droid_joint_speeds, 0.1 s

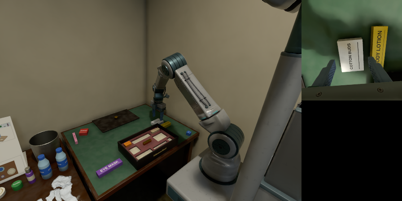R joints -9 44 -30 96 28 48 53, 591 -117 60, 0 0 -100, -100 -6 0, 65. Torso joints 449. Base. Camera -130 566 638, 69 -59 -41, -64 -77 2

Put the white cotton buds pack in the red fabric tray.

[0.01, 0.01, 0.01, 0.01, 0.01, -0.02, -0.01, 0.41, 0.000, 0.000, 0.000, 0.00]
